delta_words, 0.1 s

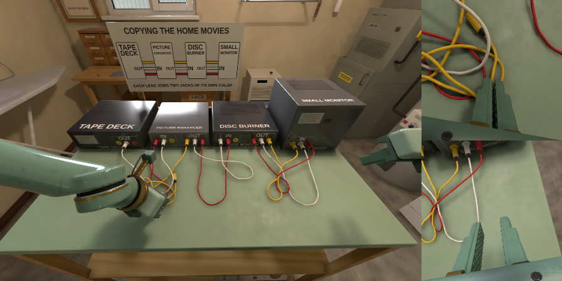R 378 279 248, 1 89 45, 100 -1 0, 22. L -134 426 229, 24 90 36, 84 0 -54, 2. Base. Head 0 41. Camera 452, 0 66 75, 100 0 0

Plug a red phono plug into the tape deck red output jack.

R right 0 L left 1 down 2 near 2 tipaway 0 close 2
